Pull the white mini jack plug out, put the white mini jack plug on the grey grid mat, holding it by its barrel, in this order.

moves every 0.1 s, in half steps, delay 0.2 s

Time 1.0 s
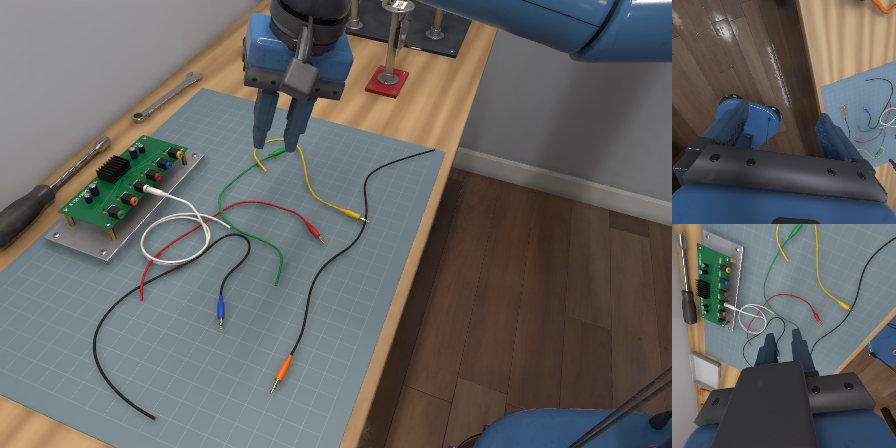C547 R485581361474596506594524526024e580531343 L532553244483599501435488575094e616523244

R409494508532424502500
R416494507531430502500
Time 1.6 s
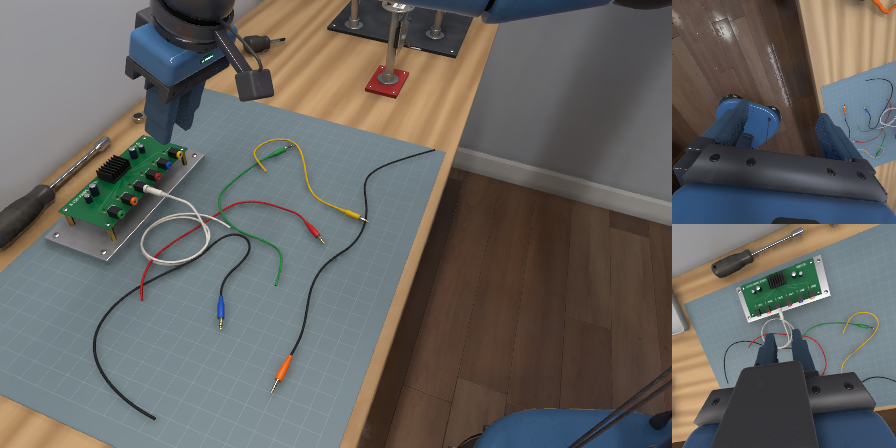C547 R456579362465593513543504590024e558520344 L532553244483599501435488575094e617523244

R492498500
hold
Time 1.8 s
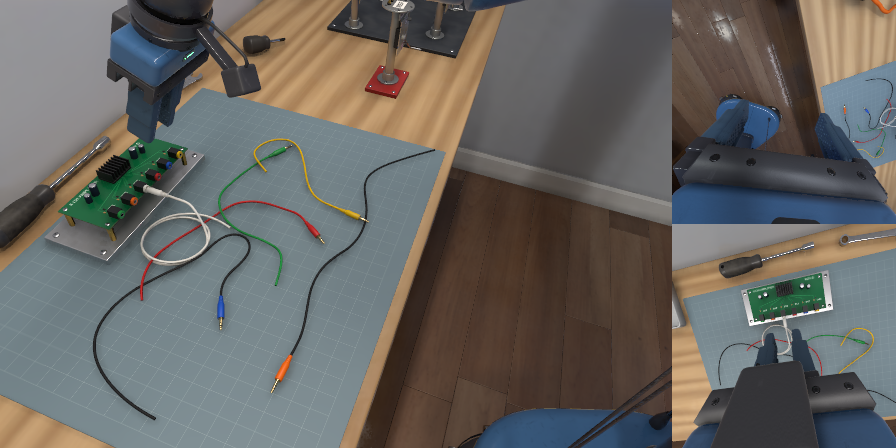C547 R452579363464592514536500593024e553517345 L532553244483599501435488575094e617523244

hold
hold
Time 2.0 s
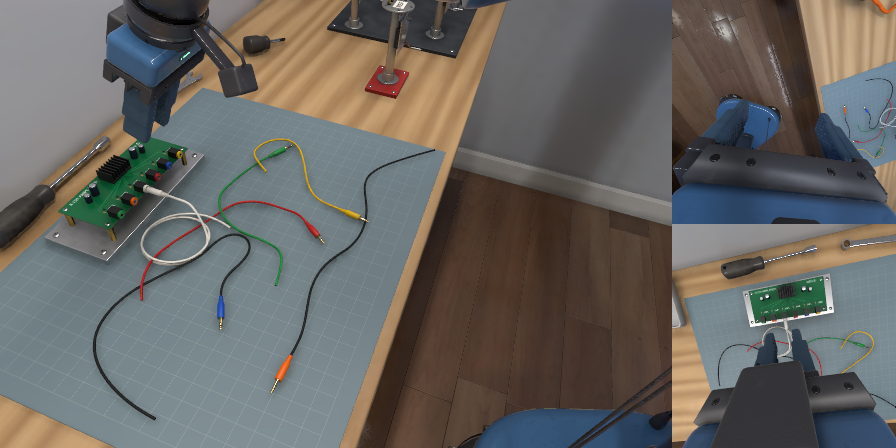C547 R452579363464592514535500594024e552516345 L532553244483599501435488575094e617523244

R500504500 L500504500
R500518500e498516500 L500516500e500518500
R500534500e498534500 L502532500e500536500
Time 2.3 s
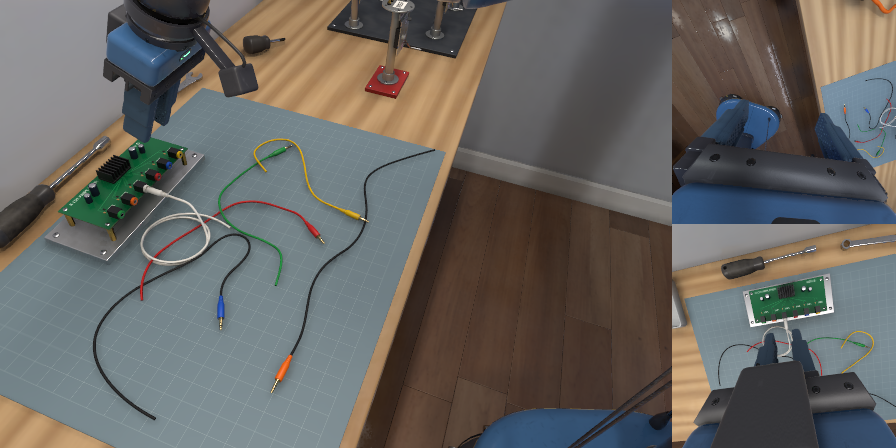C547 R452579363464592514536500593024e552516345 L532553244483599501435488575094e617523244

R502546500e500542500 L502546500e502544500
R500548500e498538500 L498550500e502542500
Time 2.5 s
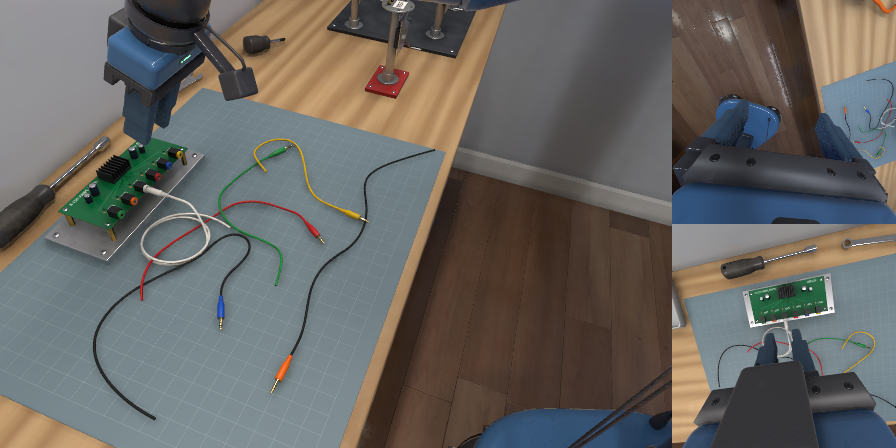C547 R452580363463592514536500593024e552517345 L532554244483598501435488575094e617525244

R500544500e498538500 L500544500e502540500
R500536500e498538500 L500536500e500540500
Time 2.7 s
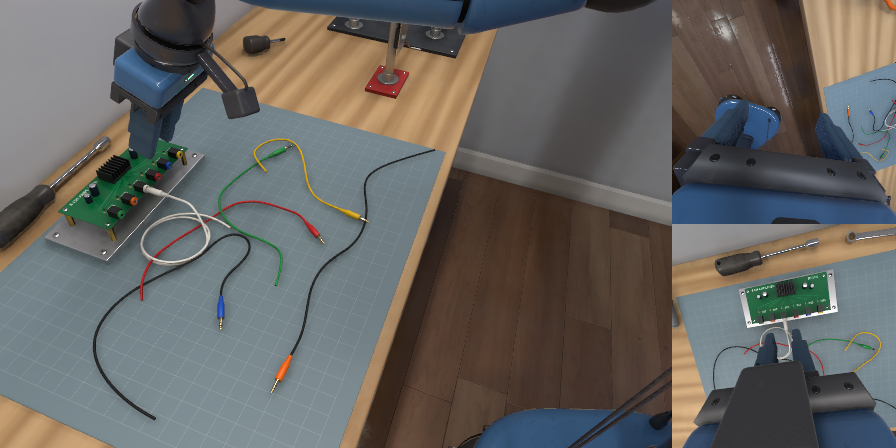C547 R452586363464592514536500593024e552522345 L532560244483599501435488575094e617530244

R502534500e500538500 L500534500e500538500
R502534500e500538500 L502534500e500538500
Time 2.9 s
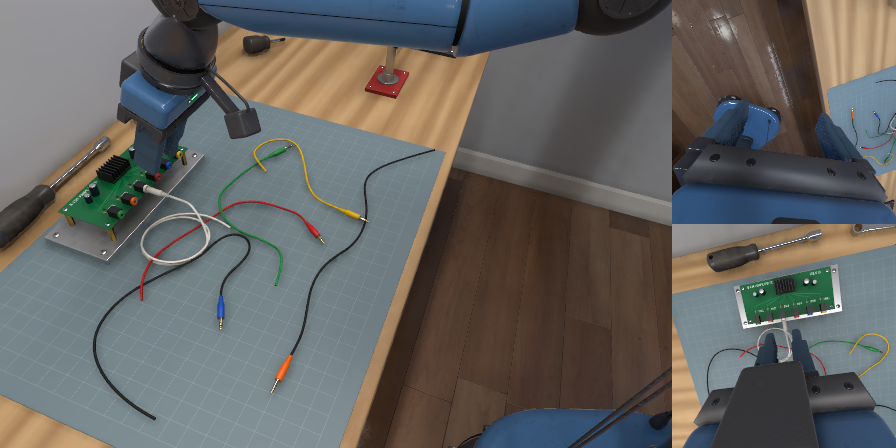C547 R452591363464592514536500593024e552526345 L532565244483599501435488575094e617534244

R500526500e500538500 L502526500e498538500
R500512500e500526500 L500512500e496524499
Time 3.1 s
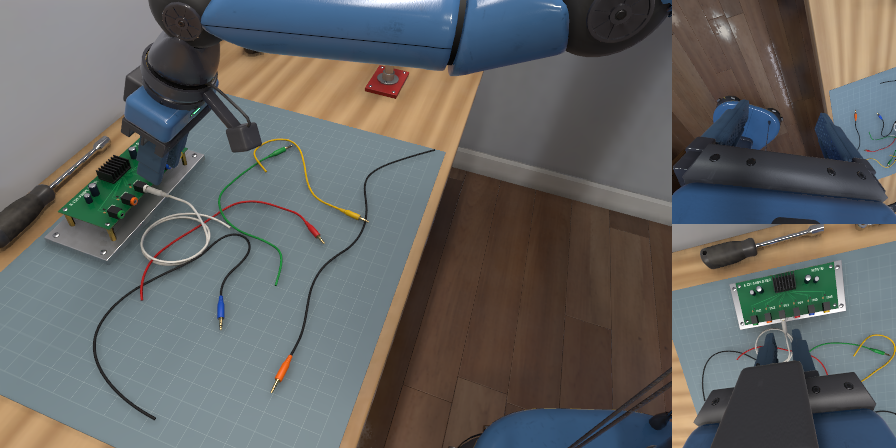C547 R452595363464592514536500593024e552531345 L532569244483599501435488575094e617538244

hold
hold
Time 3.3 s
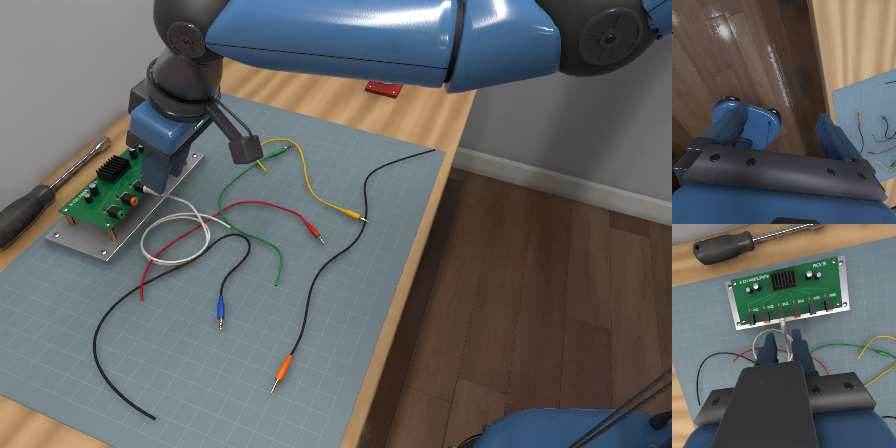C547 R452598363463592514536500593024e552535345 L532572244483599501435488575094e617543244

hold
hold
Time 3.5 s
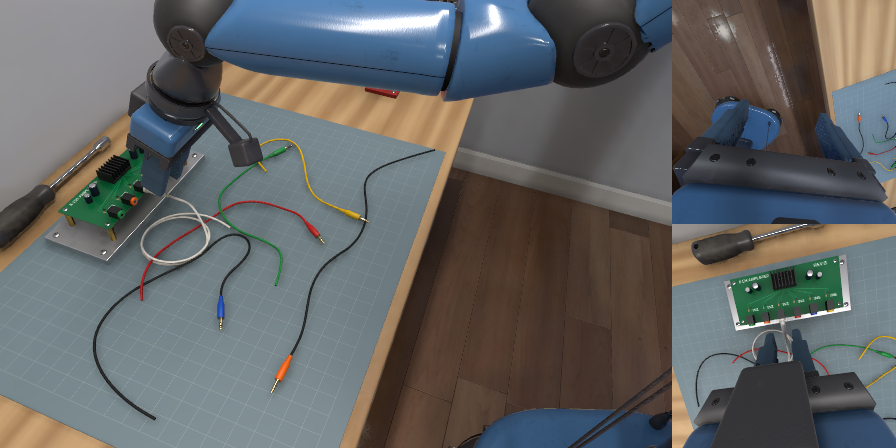C547 R452599363464592514536500593024e552536345 L532572244483598501435488575094e616544244

R495510503
R491520504
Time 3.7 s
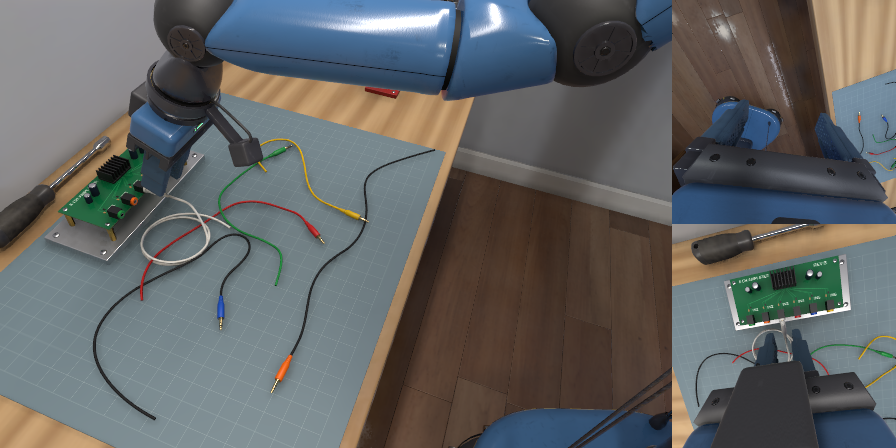C547 R452599363464592514536500593024e552536345 L532572244483599501435488575094e616543244

R491524504500500498500
R493524504
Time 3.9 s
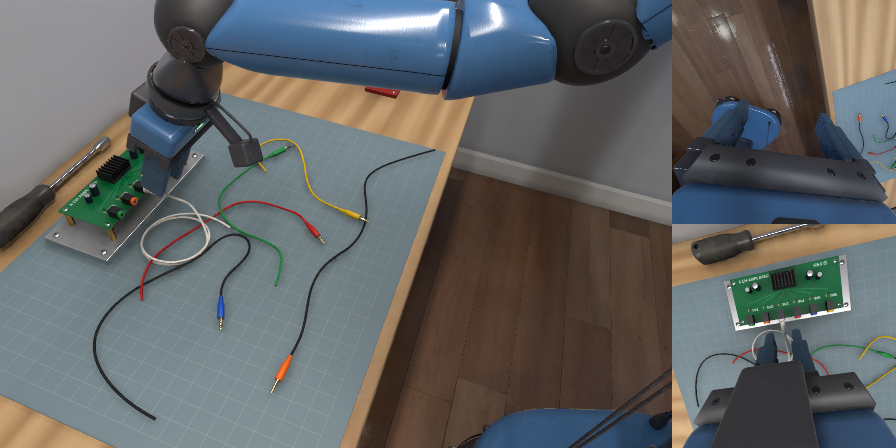C547 R452599363463592514536500593024e552536345 L532572244483598501435488575094e617543244

R493518502
R498512501
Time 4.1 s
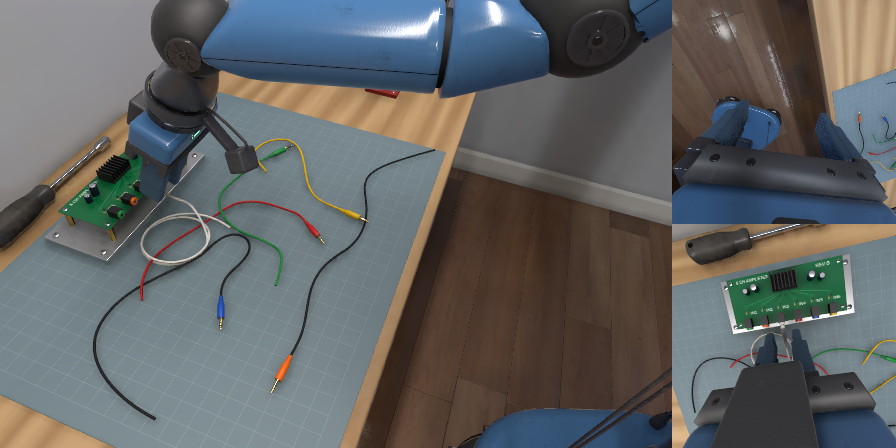C547 R450602363464592514536500593024e550534345 L532573244483599501435488575094e617543244

R498504501
hold
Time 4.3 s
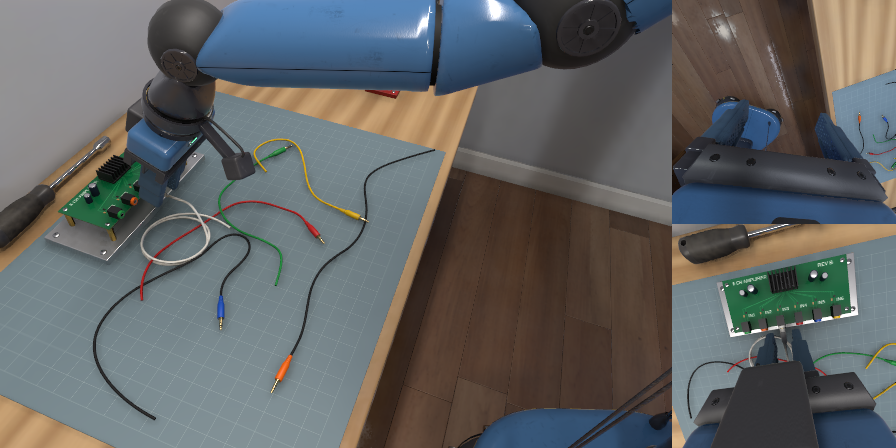C547 R450605364464592514536500593024e548533346 L532573244483599501435488575094e616543244

hold
R502500500500500500476
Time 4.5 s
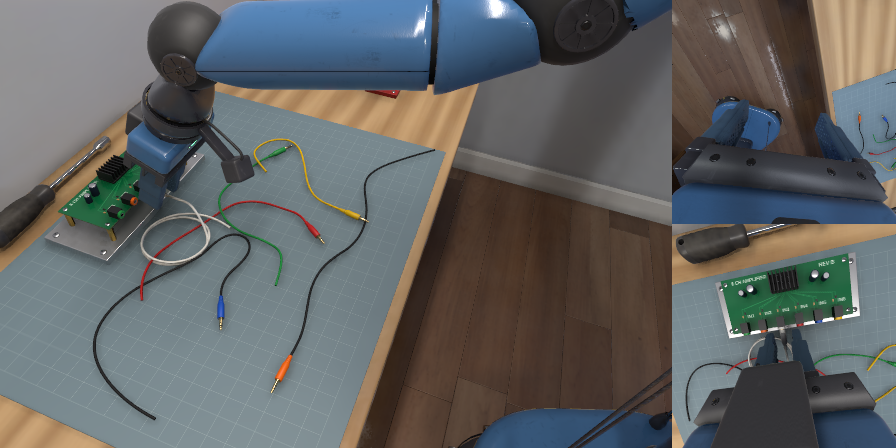C547 R449605364464592514536500593024e547532346 L532573244483599501435488575094e616543244

hold
hold
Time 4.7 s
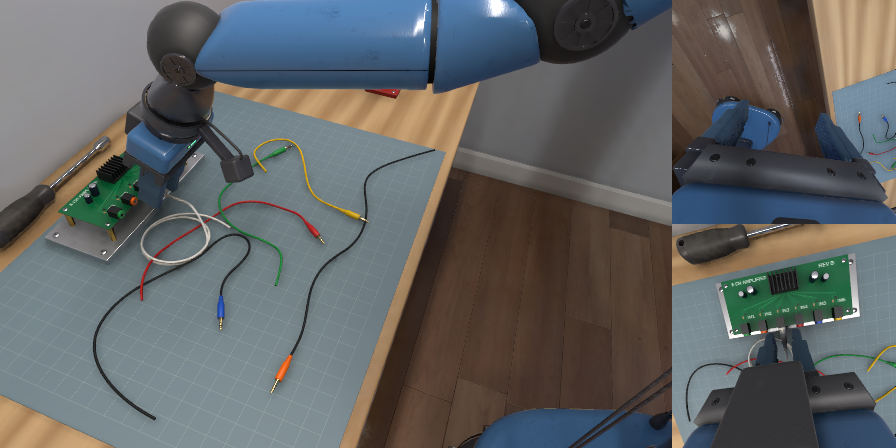C547 R449605364464592514536500593024e547532346 L532573244483599501435488575094e616543244

hold
hold
hold
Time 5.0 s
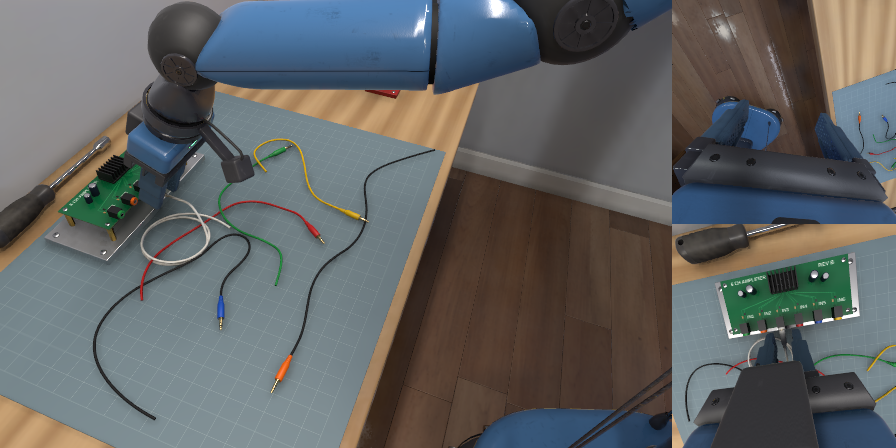C547 R449605364464592514536500593023e547532346 L532573244483599501435488575094e616543244

hold
R502500499
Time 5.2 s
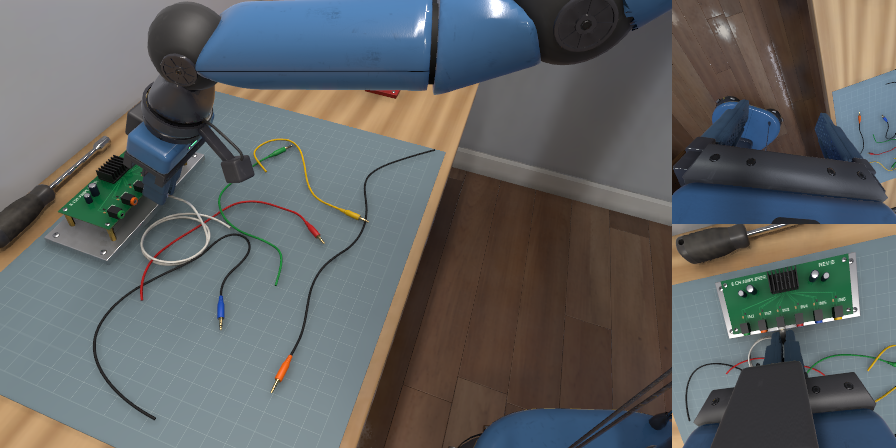C547 R449605364464592514536500593007e547532346 L532573244483599501435488575094e617543244

R507500498
R512500495
R518500494
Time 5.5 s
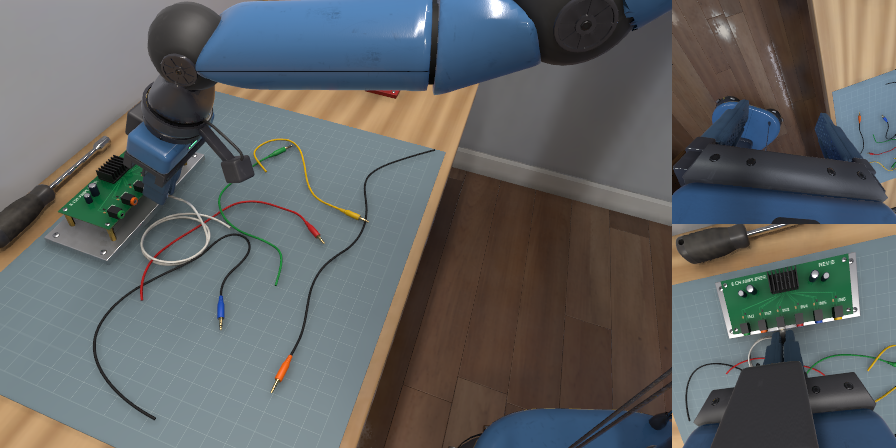C547 R449605364464592514536500593007e548532346 L532573244483599501435488575094e616543244

R523500491
R525498492
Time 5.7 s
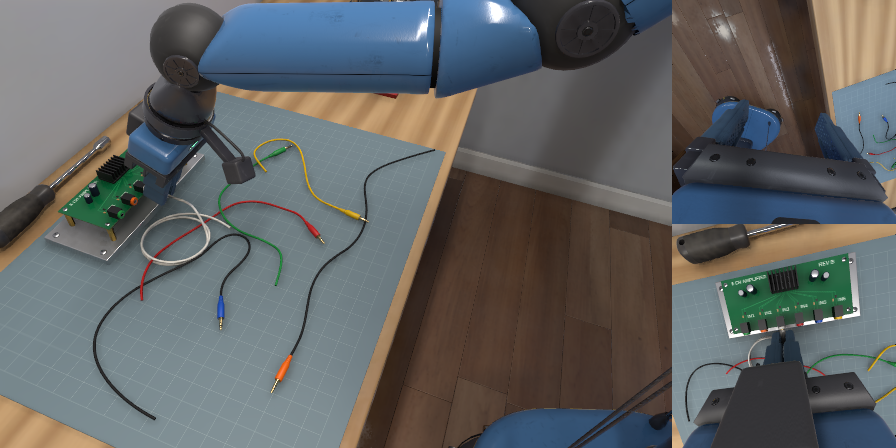C547 R450605364464592514536500593007e549533345 L531573244483599501435488575094e616543244

R518498492
R512500495
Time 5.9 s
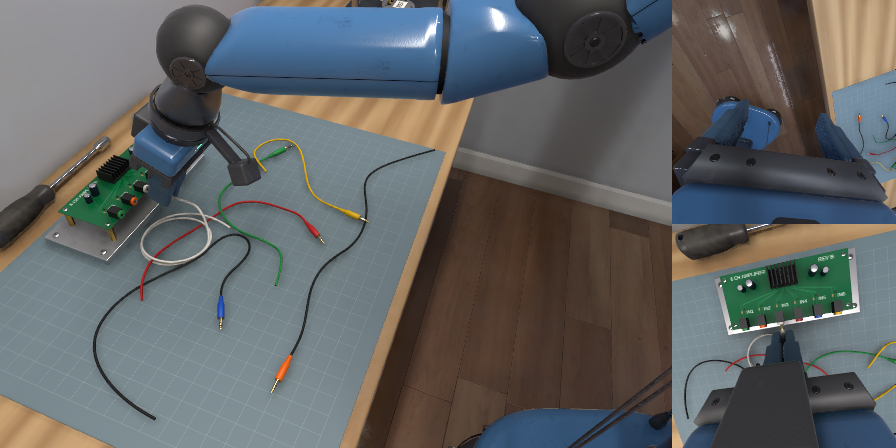C547 R452605363464592514536500593007e551535345 L531573244483599501435488575094e616543244

R507502498
hold
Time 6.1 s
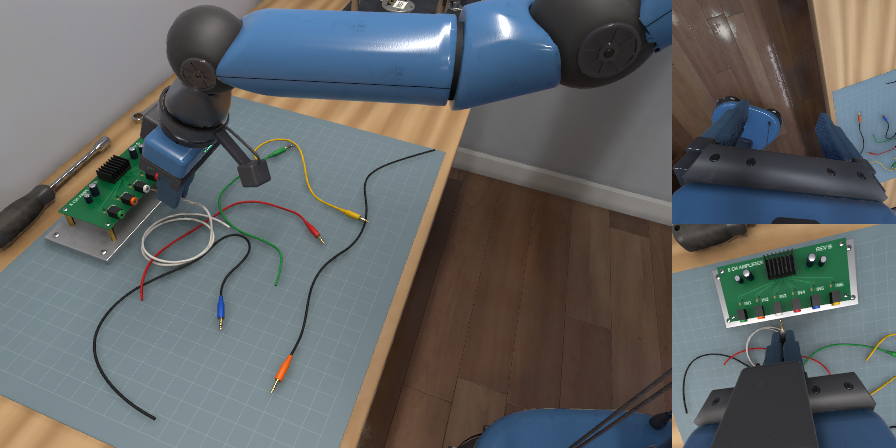C547 R454605362464592514536500593007e553537344 L532572244483598501435488575094e617543244

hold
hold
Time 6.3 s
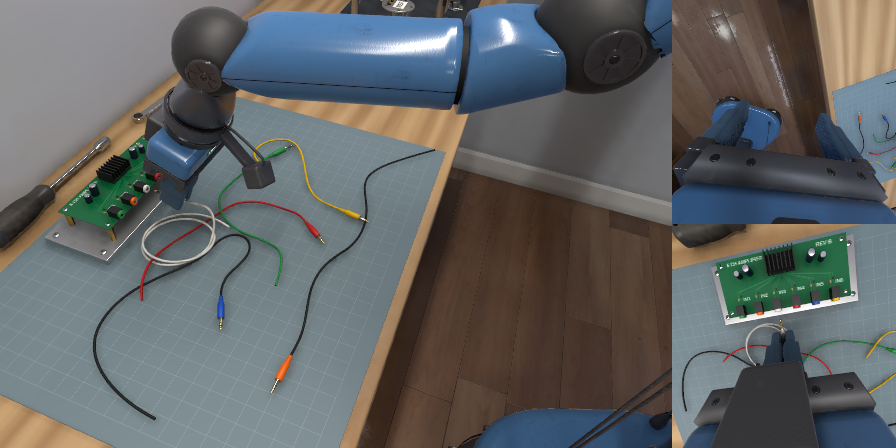C547 R455605362464592514536500593007e554538344 L532573244483599501435488575094e617543244

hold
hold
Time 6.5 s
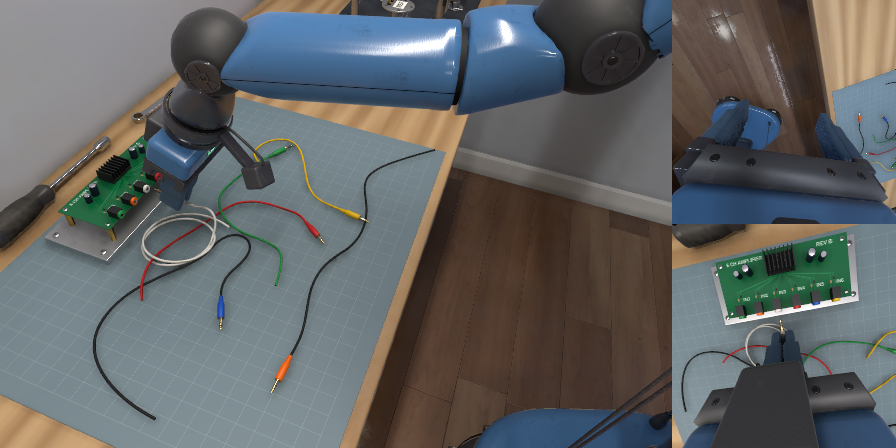C547 R455605362464592514536500593007e554538344 L532573244483599501435488575094e616543244

R508502525495526495500
R514508549488552489500
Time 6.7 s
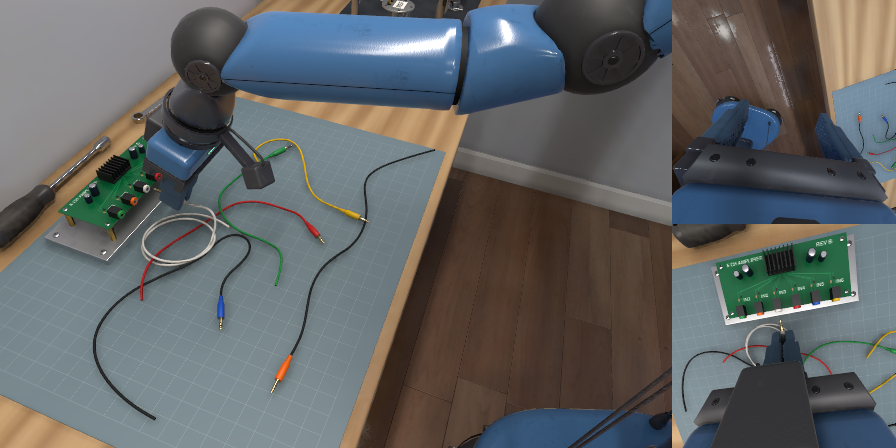C547 R455605362464592514536500593007e554538344 L532573244483599501435488575094e616543244

R518518558487558486500
R517526554491554487500
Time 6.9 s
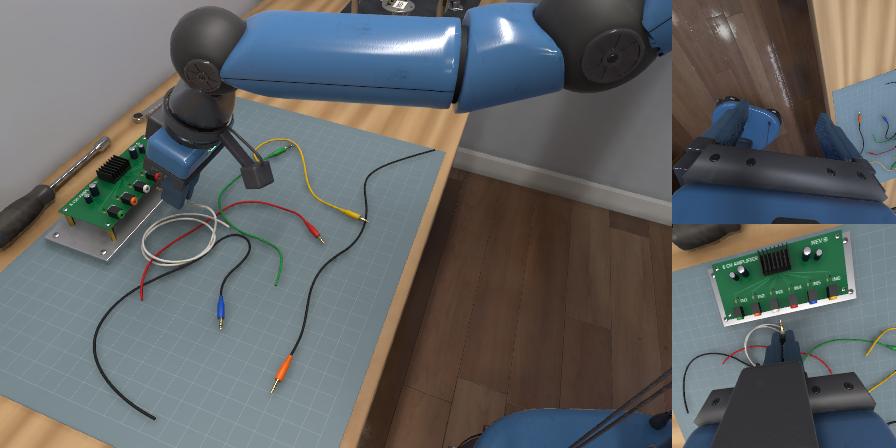C547 R456606364467593515543501590007e553537345 L532573244483598501435488575094e616543244

R511530536496542491500
R506526516498526493500
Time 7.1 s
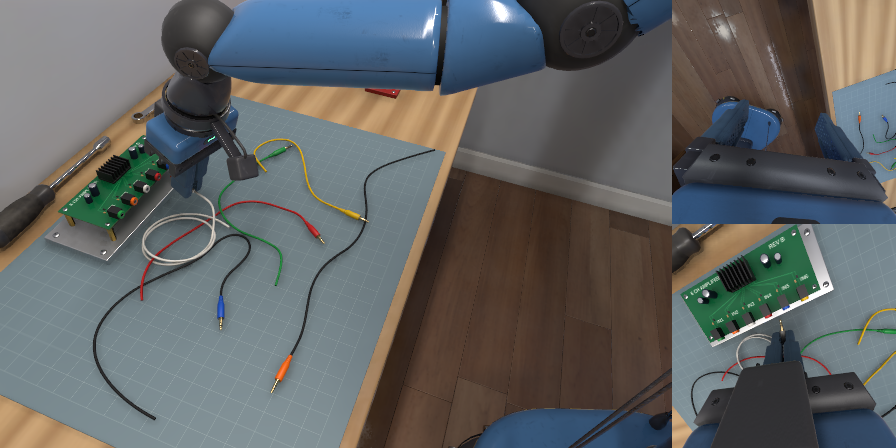C547 R457608370475595517562502578007e549533348 L532573244483599501435488575094e617543244

R505518505499514498500
R502510500500506500500
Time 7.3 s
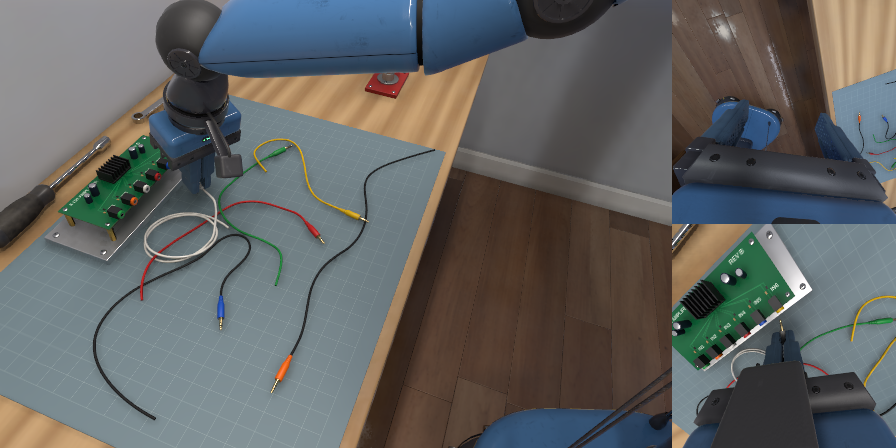C547 R459611375482597519575501566007e543527350 L532573244483599501435488575094e617543244

hold
R500500500
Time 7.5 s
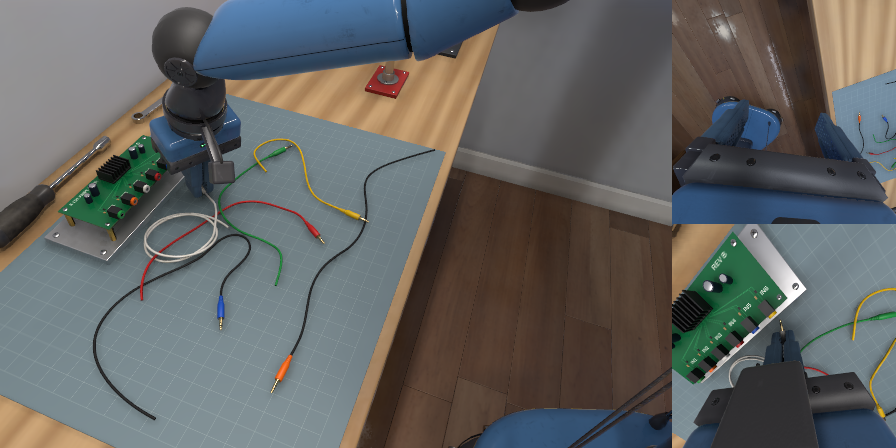C547 R459613376485597519579500561007e540524351 L532573244483599501435488575094e617543244

hold
hold
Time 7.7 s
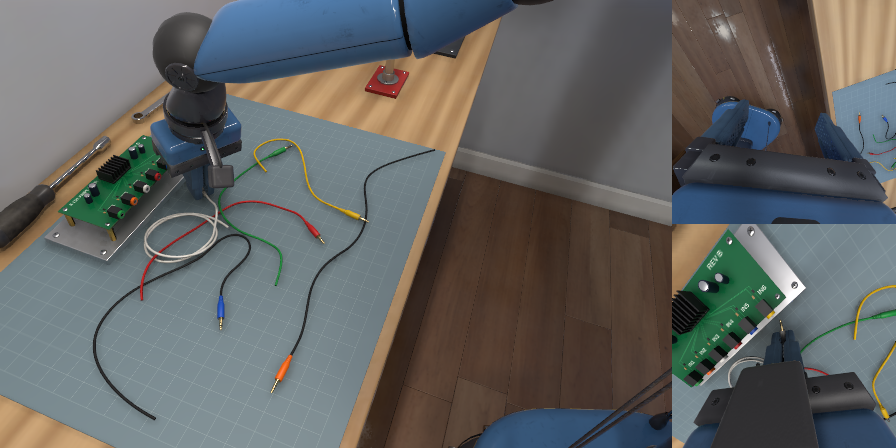C547 R459614375485597519579500561007e539523351 L532573244483599501435488575094e617543244

R500498500500500500511
hold
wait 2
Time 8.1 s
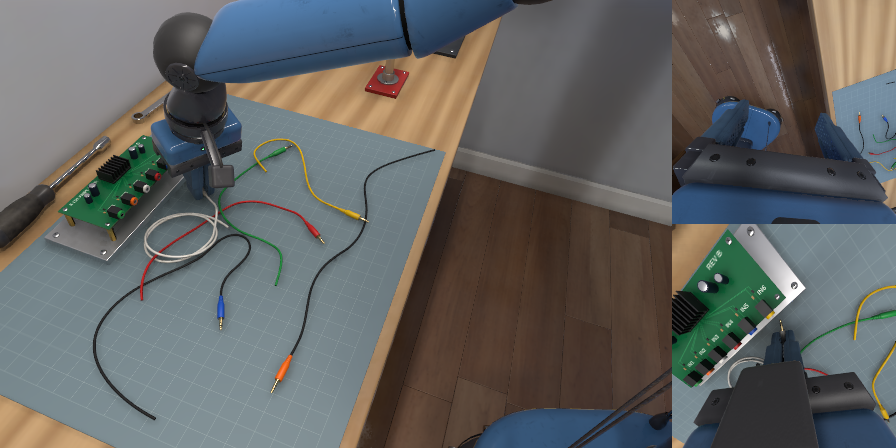C547 R459614376485597519579500561007e539523351 L532573244483599501435488575094e617543244

hold
hold
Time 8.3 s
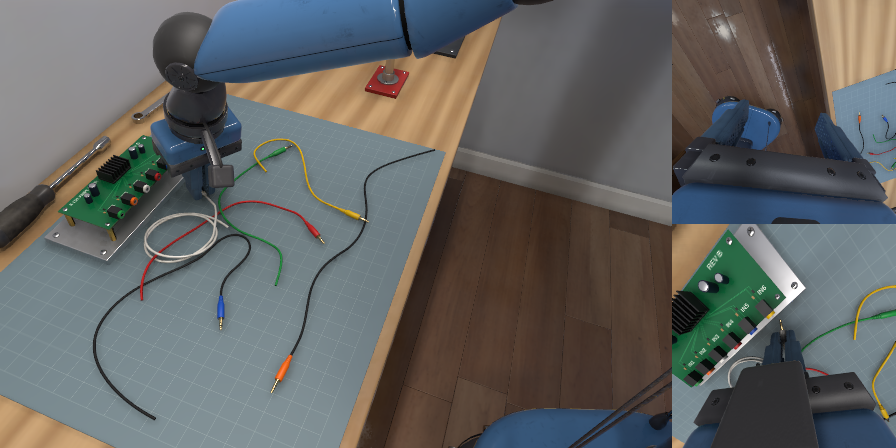C547 R459614376485597519579500561016e539523351 L532573244483599501435488575094e616543244

R500498500
R502488499
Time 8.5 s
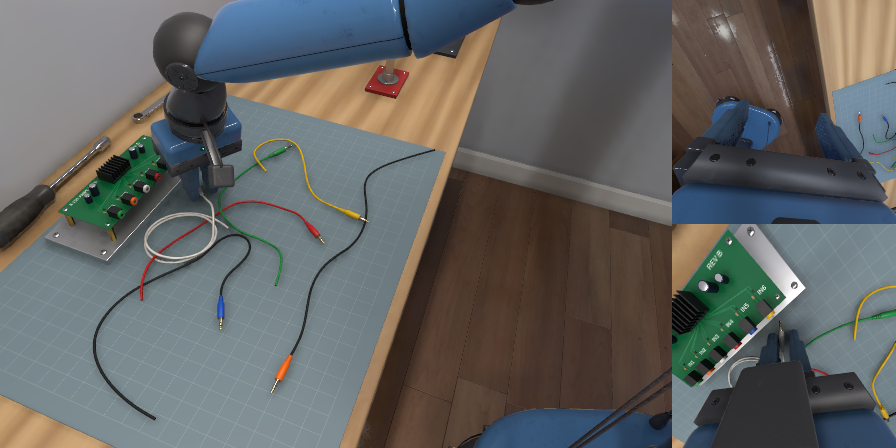C547 R459614376485597519579500561018e539523351 L532573244483599501435488575094e616543244

R505472495500500500540
R509454490504500501540
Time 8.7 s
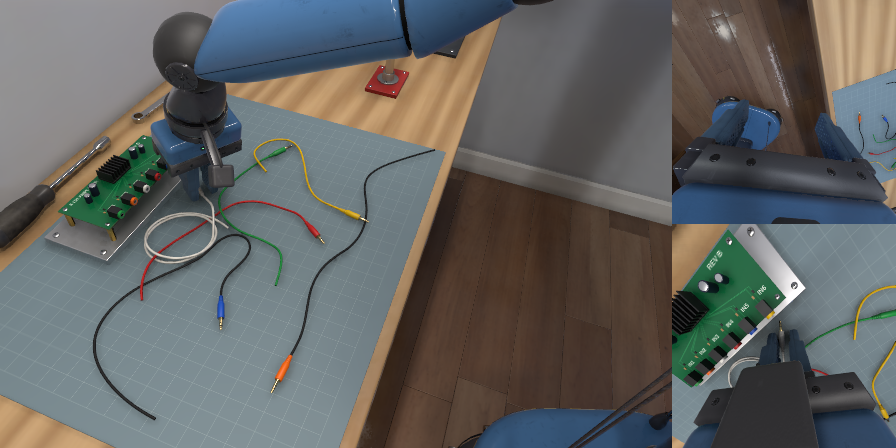C547 R459614376485597519579500561018e539523351 L532573244483599501435488575094e616543244

R510438486505500503540
R515430481507500506540
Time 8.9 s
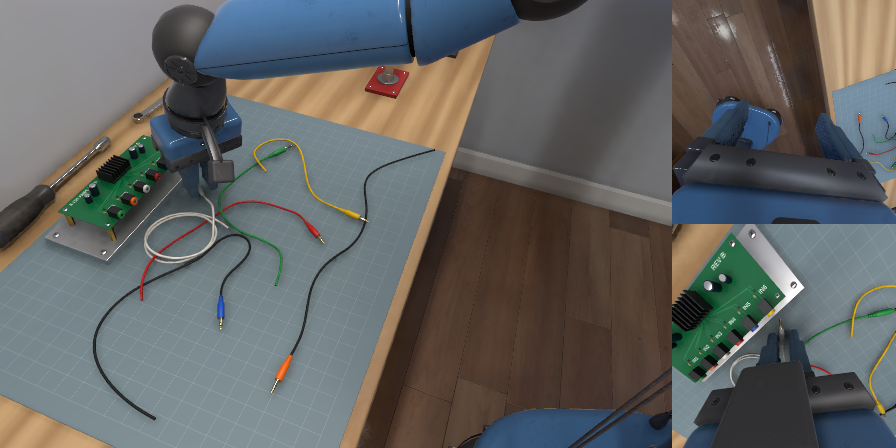C547 R460611375485597519579500561018e542527350 L532573244483599501435488575094e616543244

R518424478509500506540
R515436481509500504540
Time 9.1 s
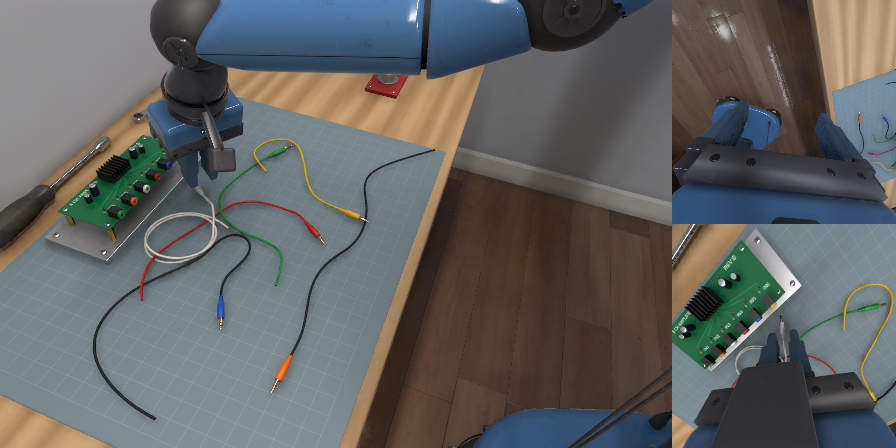C547 R461604374484596521579500561018e548532348 L532573244483599501435488575094e616543244

R510452484507500504540
R506474491503500503538
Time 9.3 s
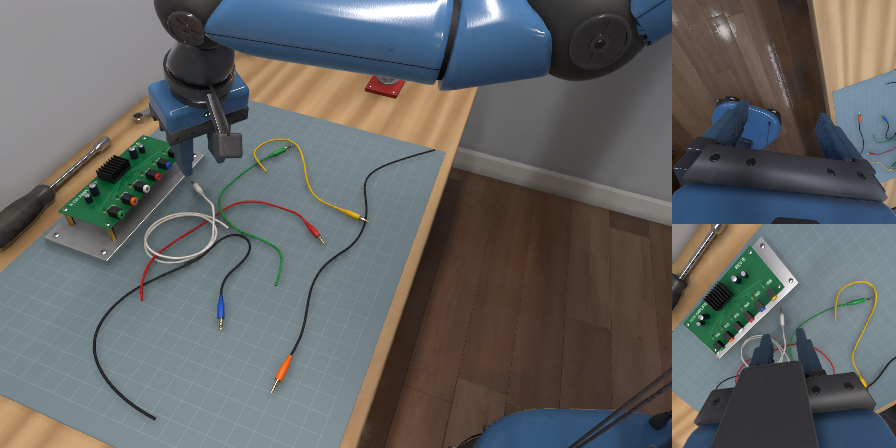C547 R463596371481595524579501561042e553537346 L532573244483599501435488575094e616543244

hold
hold
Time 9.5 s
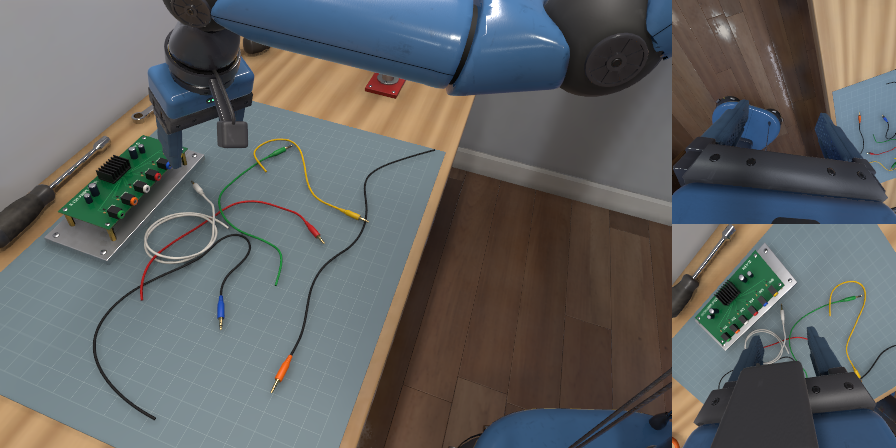C547 R464590369479594527579500561071e556539344 L532573244483599501435488575094e616543244

R500500500
hold
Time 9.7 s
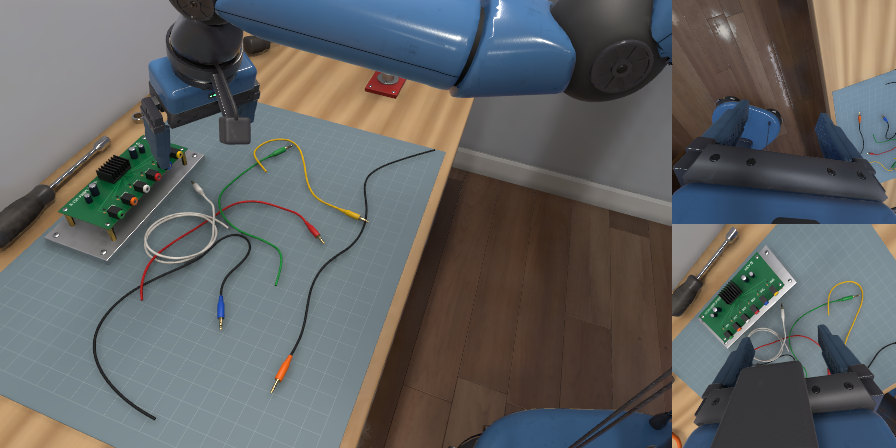C547 R464589369479594527579500561094e556539344 L532573244483599501435488575094e616543244

hold
hold
